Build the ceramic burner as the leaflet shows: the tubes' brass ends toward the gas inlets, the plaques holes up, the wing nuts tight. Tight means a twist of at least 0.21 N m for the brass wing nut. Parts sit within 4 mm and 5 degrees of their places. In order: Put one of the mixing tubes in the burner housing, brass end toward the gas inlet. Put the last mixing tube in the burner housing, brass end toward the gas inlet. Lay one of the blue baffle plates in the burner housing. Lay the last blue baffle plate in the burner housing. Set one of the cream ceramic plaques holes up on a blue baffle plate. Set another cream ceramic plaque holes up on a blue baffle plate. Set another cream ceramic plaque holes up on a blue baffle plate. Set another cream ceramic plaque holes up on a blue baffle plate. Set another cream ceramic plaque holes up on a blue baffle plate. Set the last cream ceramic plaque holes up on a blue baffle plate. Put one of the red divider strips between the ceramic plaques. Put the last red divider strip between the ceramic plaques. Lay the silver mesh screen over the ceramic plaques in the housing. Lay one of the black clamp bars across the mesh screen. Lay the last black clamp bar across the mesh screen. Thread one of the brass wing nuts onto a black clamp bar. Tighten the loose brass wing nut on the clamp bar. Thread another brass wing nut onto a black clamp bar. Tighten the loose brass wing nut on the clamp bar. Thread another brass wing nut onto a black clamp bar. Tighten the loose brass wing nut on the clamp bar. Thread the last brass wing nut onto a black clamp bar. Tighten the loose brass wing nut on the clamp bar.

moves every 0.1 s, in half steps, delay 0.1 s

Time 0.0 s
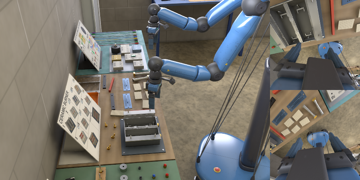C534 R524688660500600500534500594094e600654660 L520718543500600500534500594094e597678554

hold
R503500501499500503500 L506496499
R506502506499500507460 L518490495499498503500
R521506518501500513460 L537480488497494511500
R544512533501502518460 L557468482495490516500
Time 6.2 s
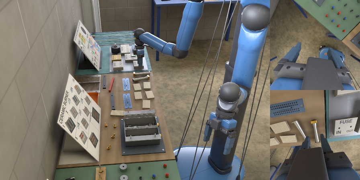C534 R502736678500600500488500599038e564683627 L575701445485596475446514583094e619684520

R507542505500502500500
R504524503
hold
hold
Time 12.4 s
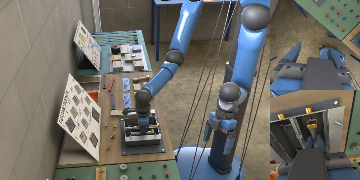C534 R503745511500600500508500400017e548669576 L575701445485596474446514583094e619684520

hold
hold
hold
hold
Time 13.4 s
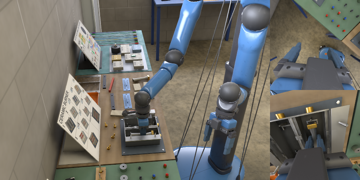C534 R503747512501600500508500400017e547669576 L575701445485596474446514583094e619684520

R500508500
R500510500
R500510500
R500508500
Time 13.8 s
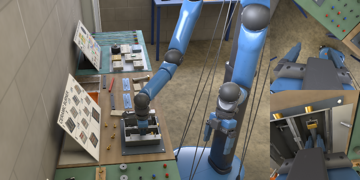C534 R503749512502600500508500400017e546668574 L575701445485596474446514583094e619684520

R501512502
R500500500
hold
hold
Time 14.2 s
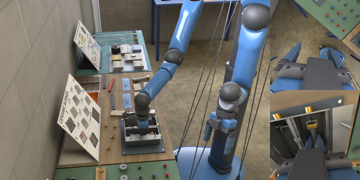C534 R503749512501600500508500400017e546668574 L575701445485596474446514583094e619684520

hold
hold
hold
R503494501
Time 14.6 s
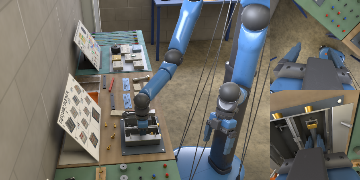C534 R503749511502600500508500400017e546668574 L575701445485596474446514583094e619684520

R503488501
hold
hold
hold
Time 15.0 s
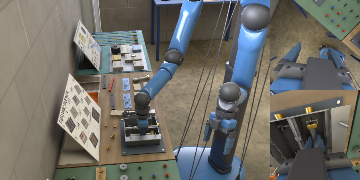C534 R503748512502600500508500400017e547668575 L575701445485596474446514583094e619684520

R500498500
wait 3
R498502501498500501500
R498504501
R500504500
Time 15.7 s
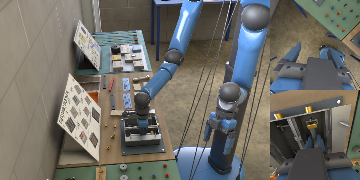C534 R503748512501600500508499400017e547668575 L575701445485596474446514583094e619684520

R500506500
R500508500
R500508500
R501510502
